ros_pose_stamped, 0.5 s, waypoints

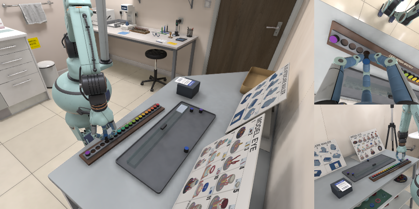R 335 -201 60, 0 1 -100, 11 99 1, 14, tips 0 -15 146, 13 7 146, -13 7 146. Base. Camera 798 -527 604, -44 69 -58, 84 55 2
pose: {position: {x: 0.3353, y: -0.2009, z: 0.0596}, orientation: {x: -0.055, y: -0.999, z: -0.004, w: 0.000}}
gripper: {position: 0.0138}
thumb: {thumb_x: 0.0000, thumb_y: -0.0154, thumb_z: 0.1458}
index: {index_x: 0.0126, index_y: 0.0067, index_z: 0.1463}
middle: {middle_x: -0.0132, middle_y: 0.0072, middle_z: 0.1462}
base: {forward: 0.0000, left: 0.0000, turn_left: 0.000}

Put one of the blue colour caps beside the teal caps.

pose: {position: {x: 0.3349, y: -0.2001, z: 0.0465}, orientation: {x: -0.054, y: -0.999, z: -0.002, w: 0.001}}
gripper: {position: 0.0000}
thumb: {thumb_x: 0.0000, thumb_y: -0.0044, thumb_z: 0.1402}
index: {index_x: -0.0033, index_y: -0.0015, index_z: 0.1373}
middle: {middle_x: 0.0025, middle_y: -0.0014, middle_z: 0.1365}
base: {forward: -0.0001, left: 0.0000, turn_left: 0.000}
